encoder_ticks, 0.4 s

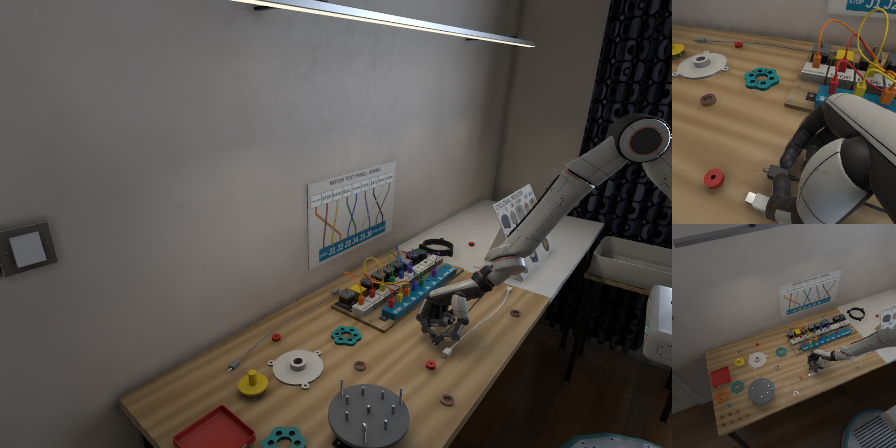R joints -21 41 111 -38 -21 86, 632 333 23, -9 54 -83, 99 -1 -11, 1, tips 25 49 155, 26 80 157, 9 62 96, -14 57 86, -30 57 78. Torso joints 536. Base. Camera 284 1260 717, 57 -75 -35, -80 -61 1
1810,2514,3306,1614,1814,3030,1,25,49,155,26,80,157,9,62,96,-14,57,86,-30,57,78,536,0,0,2048

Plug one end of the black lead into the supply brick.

1809,2504,3308,1593,1821,3048,0,25,54,153,27,75,154,9,63,90,-15,59,81,-30,59,73,536,0,0,2048
